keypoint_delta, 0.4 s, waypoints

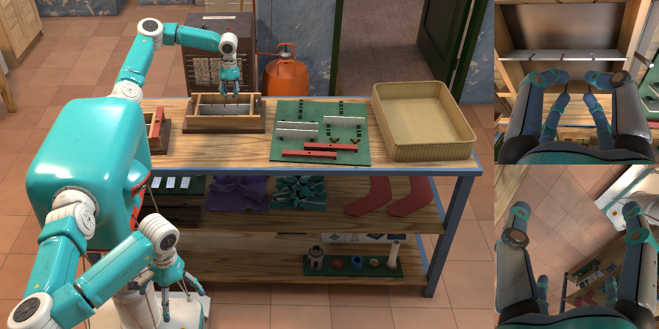R -222 1027 721, 0 100 0, 5 0 100, 126, tips 0 -73 123, 72 0 123, 0 72 123, -72 0 123. L -110 1098 1715, -3 100 -1, 75 3 66, 31, tips 0 22 123, 22 0 123, 0 -22 123, -22 0 123. Base. Camera 1240, -2 65 76, 100 4 0

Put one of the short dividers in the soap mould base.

R501500500i500500500r500500500 L638498418505499501502501505t500500500i501500501m500500500r500500500 B500500500
